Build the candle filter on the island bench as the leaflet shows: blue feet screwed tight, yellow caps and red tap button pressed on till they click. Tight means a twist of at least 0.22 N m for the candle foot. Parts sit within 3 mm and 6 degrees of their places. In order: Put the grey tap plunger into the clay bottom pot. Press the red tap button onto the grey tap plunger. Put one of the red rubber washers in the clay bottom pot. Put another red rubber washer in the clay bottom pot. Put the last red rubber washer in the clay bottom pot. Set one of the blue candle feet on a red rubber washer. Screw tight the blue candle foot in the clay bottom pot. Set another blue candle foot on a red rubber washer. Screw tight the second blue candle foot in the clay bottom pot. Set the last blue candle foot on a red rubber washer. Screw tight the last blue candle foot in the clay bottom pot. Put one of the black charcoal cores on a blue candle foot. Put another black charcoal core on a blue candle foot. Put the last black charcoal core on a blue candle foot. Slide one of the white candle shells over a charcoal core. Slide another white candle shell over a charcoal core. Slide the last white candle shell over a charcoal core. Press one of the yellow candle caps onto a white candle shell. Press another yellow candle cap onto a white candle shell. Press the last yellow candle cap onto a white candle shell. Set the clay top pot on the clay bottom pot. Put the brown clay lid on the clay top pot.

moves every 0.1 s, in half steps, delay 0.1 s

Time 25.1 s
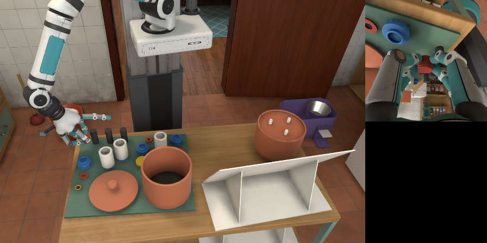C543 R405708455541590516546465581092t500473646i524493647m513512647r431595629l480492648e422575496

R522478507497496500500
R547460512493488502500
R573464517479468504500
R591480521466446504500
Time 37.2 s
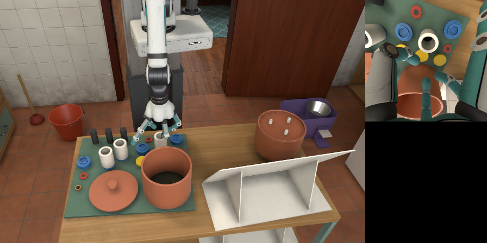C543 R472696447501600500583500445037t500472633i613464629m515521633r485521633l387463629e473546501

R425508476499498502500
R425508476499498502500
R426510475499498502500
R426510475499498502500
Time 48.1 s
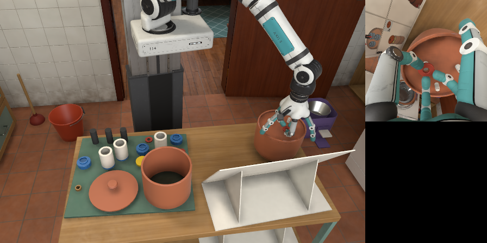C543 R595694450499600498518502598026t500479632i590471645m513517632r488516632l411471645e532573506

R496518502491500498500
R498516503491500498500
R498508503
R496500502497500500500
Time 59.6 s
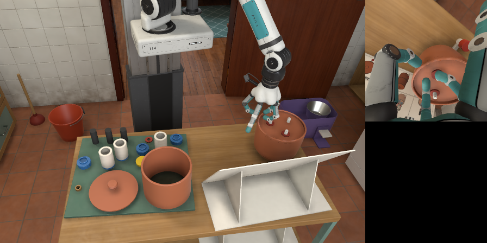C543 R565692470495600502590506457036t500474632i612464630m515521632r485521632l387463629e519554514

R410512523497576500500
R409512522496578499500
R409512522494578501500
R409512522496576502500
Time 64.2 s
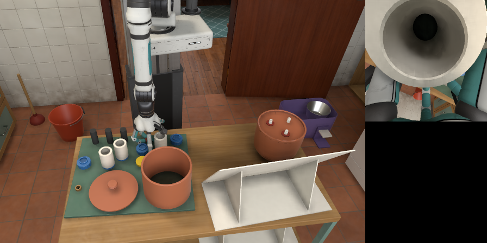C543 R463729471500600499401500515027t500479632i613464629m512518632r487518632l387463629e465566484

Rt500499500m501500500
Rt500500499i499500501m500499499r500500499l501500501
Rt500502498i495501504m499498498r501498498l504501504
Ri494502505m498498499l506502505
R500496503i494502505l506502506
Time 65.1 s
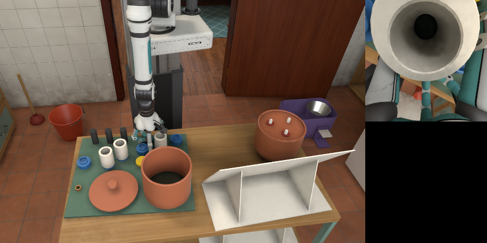C543 R463725471500600500401500515026t500479631i603467637m512517632r487517632l397466638e465562486

R499448502i494502504l504502503
R500466503i493502504r502498499l506502504
R499488502i493502504l506502504
Ri494502504r502497499l504501502
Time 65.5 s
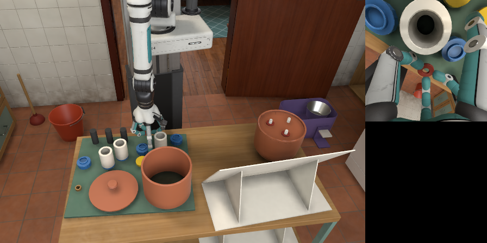C543 R463718471500600499401500515026t500479632i595469642m512517632r488517632l404469642e465556492

Ri495502503
R500494503l502500501
R506466502i499501500l503501501
R517438501i499500500
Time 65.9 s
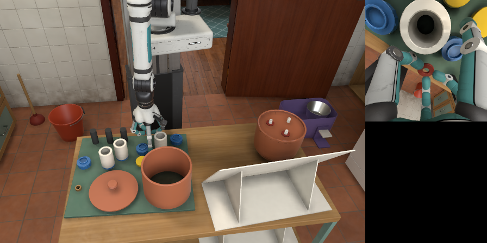C543 R464715471500600500401500515026t500479632i590471645m512517632r488517632l407470643e466553494

R546432500500498500500
R574442500500496500500i499500500l503501501
R592458499500494500500
R601470498501490498500
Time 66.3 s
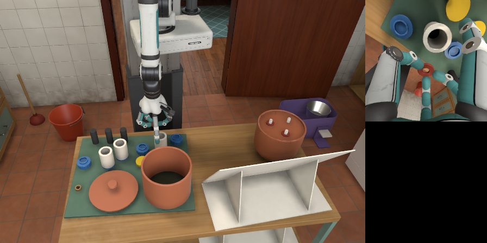C543 R478703470500600499401500512026t500479632i589471645m512517632r488517632l411471645e476544504

R602476499501488498500
R602478499501488498500
R602478499498488499500
R602478499498488499500
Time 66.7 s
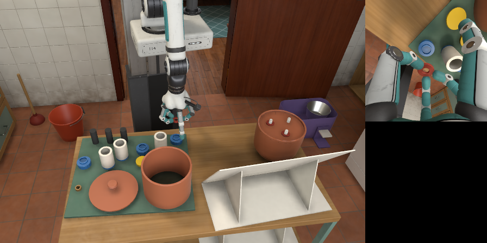C543 R498699470499600500400499505026t500479632i589471645m512517632r488517632l411471645e488542509

R602478499500488497500
R604478498500488497500
R604480498500488497500
R602480499501488498500
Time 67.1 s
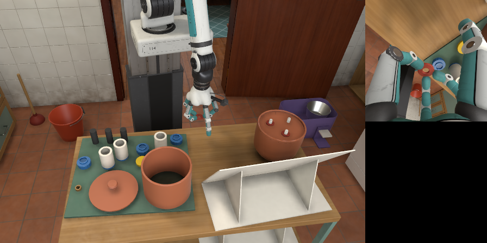C543 R520694469499600499400499496026t500479632i589471645m512517632r488517632l411471645e498543513

R601482498501488498500
R601482498498488499500
R602484499498488499500
R602484499501490498500
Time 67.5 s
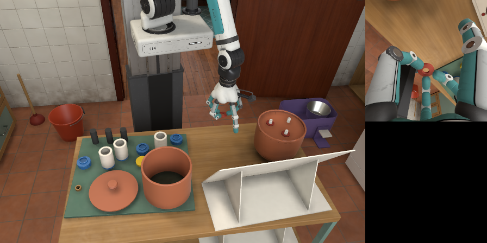C543 R546691469499600498401499485026t500479632i589471645m512517632r488517632l411471645e507545516

R604484498501490498500
R604486498498488499500
R602488499498488499500
R602486499500488497500
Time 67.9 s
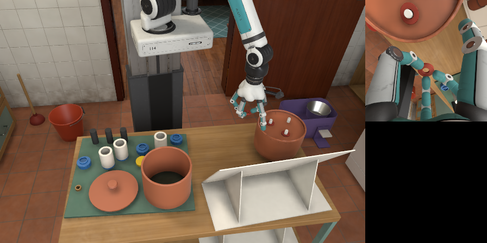C543 R566688468499600498402499478026t500479632i589471645m512517632r488517632l411471645e517551516

R602486499500488497500
R602488499498488499500
R602490499500488500500
R597496500500490500500
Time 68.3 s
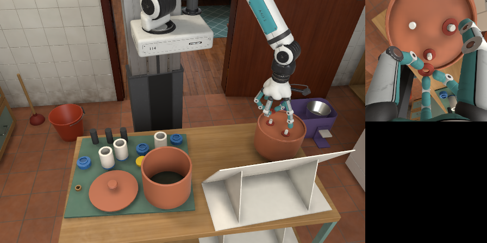C543 R592686468499600498405499469026t500479632i589471645m512517632r488517632l411471645e527559516

R570520499
R541540499
R516530500500500497500
R502508501
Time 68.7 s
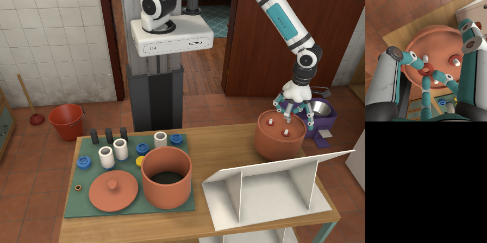C543 R603692467499600498406499466025t500479632i589471645m512517632r488517632l411471645e534568514

hold
hold
hold
hold
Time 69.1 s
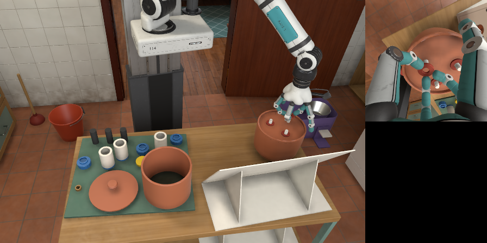C543 R603692467500600498406499466025t500479632i589471645m512517632r488517632l411471645e534568515

R496498502
hold
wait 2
R497506500503500500500
R496514499506500499500
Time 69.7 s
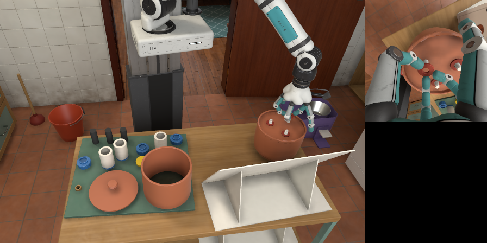C543 R603692467500600499406500466025t500479632i589471645m512517632r488517632l411471645e534568514

R496518499505500497500m498498499r502497497
R497518500505500494500
R497518500506500492500
R497516500506500492500
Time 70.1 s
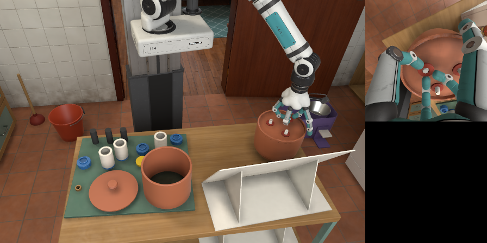C543 R602697467504600503406504467025t500479632i589471645m512517632r488517632l411471645e534571512

R497510500
hold
R496498502
hold
hold
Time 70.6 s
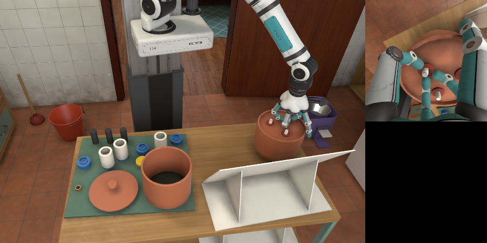C543 R602698467505600505406507467025t500479632i589471645m512517632r488517632l411471645e534571511

hold
Rt500502498m499499499r501499499
Rt500500499m500499500r500499500
Rt500499500m500501500r500501500
Rm501501500r499501500
Rt500498500m501502500r499502500
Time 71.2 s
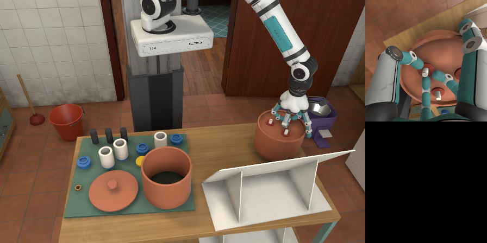C543 R602698467505600505406507467026t500478632i589471645m512517632r487517632l411471645e534571511

Rt500496500i510497495m503504500r497504500l490497495
Ri513496492l487496492
Ri516495490r498502501l484495490
Ri515495490l485495490
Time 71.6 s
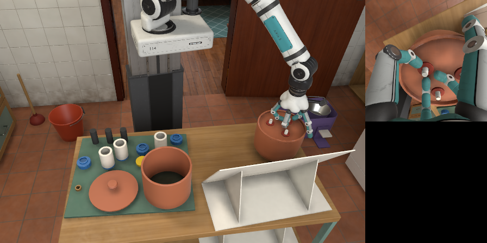C543 R602698467505600505406507467034t500475632i598468640m515520632r485520632l402468640e534571511

Ri511496492l489496492
R490484503i507498495l493498494
R476458501499500502500l497499497
R460442502496500505500i501500499
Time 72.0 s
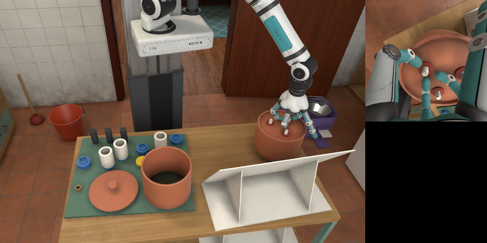C543 R600695467505600504406506467035t500474632i612464630m515521633r484521633l389464630e532568512

R449446503493500509500
R455464502493500509500i502499498
R478484503
R493496502
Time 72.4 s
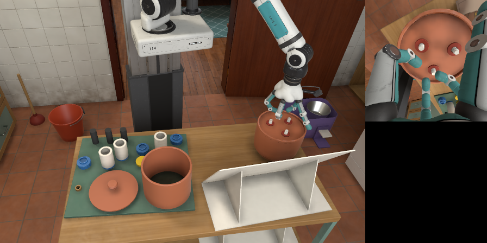C543 R592687467500600500406500467035t500474632i611464631m515521633r484521633l388464629e528560515

hold
hold
Rt500497503i499500501m502502502r499502502l501500501
Rt500484511i492502506m510513511r491513511l507502506
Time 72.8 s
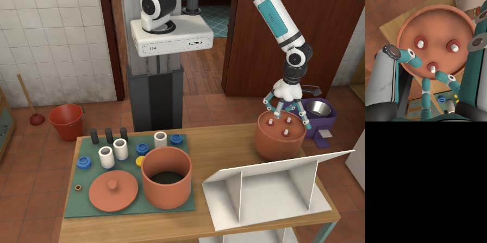C543 R592687467500600500406500467036t500474633i613463629m515521633r484521633l388464629e528560515

Rt500464517i483506513m523532517r477532517l517505513
Rt500446512i477508515m532544512r468545512l523508515
Rt500454503i480507511m528539502r472539502l520507511
Rt500471497m517524497l513504506
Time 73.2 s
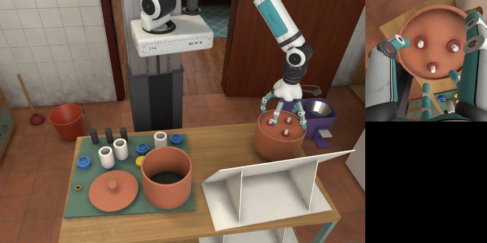C543 R592687467500600500406500467140t500421650i591471644m546563649r454563650l409470644e528560515

Rm507510497r493510497
hold
hold
R478476503t500507500i496501500m498497500r503496500l504502500
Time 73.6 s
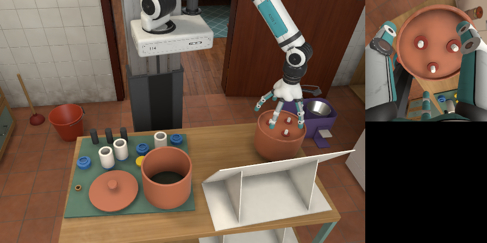C543 R592687467500600500406500467158t500410647i586472646m553573647r447573646l414472646e528560515

R453458501498496499500t500510500i493502500m496494500r505493500l507503500
R422468502498478499500t500511500i491503500m495492500r506491500l510503500
R398496504500460500500t500509500i490503500m494492500r506492500l510503500
R388512503502450501500t500506500i490503500m494492500r506492500l510503500
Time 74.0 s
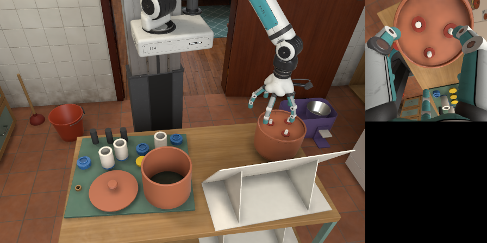C543 R578682468501600499412500452141t500422647i575475647m547564647r454563647l425475647e519551517

R389514502502448501500t500505500i490503500m494492500r506491500l510503500
R391516503500448500500t500505500i489504500m493491500r506491500l510504500
R389518505499448502500t500506500i489504500m493491500r507491500l511504500
R388520503499448502500t500506499i489504500m493491500r507491500l511504500
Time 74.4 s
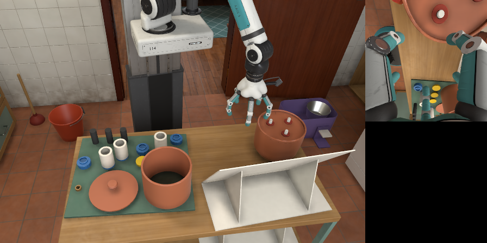C543 R554686468501600500437500422119t500429647i563480647m539554647r461553647l437480647e509545517

R389524502500450500500t500507499i489503500m494491500r507491500l511503500
R392530501500450500500t500508500i489503500m494491500r507491500l511503500
R394534503499448502500t500509500i489504500m493491500r507491500l511503500
R395536504499448502500t500509500i489504500m493490500r507490500l511504500
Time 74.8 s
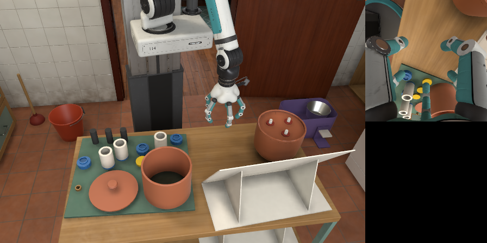C543 R528694468501600500475500403091t500441647i548484647m530542647r471541647l452484647e500543514

R395538504499448502500t500509500i489504500m493490500r507490500l511504500
R395542504499448502500t500509500i490503500m493490500r506491500l511504500
R398544504499448502500t500510500i495501500m497496500r503495500l505502500
R398544504500448500500t500511500i496501500m497496500r502497500l504501500
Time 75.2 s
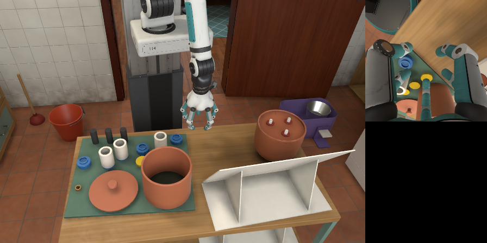C543 R509702469501600500509500400070t500451647i538487647m524533647r477532647l462488647e493546506

R401544503500452500500t500511500
R423550503500470503500t500507498i487504496m491488496r508489496l513504496
R452552503500488503500t500501500i499501500m499499500r500499500l501500500
R479534501t500501500r499502500
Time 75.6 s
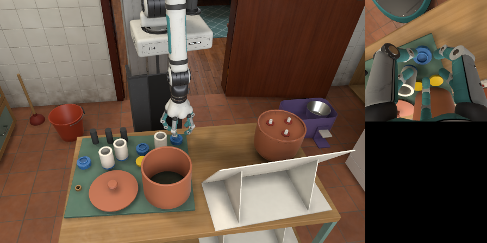C543 R492714469500600501532501405055t500460646i532490645m519527646r480527646l468490645e486552496

R492510501t500501501
R498498503
Ri501499500
hold
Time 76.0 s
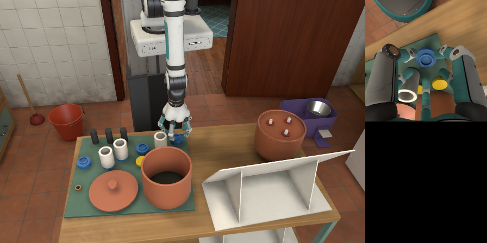C543 R492714469500600500531500405059t500462647i536489647m522530647r478531646l464488646e486553495

hold
R499524502
R499546502
R500548500
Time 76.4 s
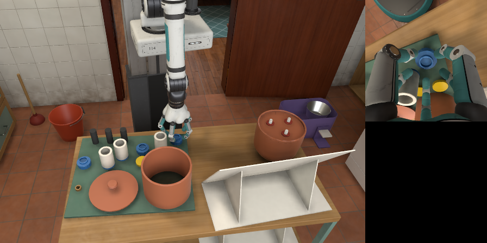C543 R492719469500600501531501405060t500462647i536488646m522530647r478531646l464488647e487557491

R498532499
R498516503
hold
hold
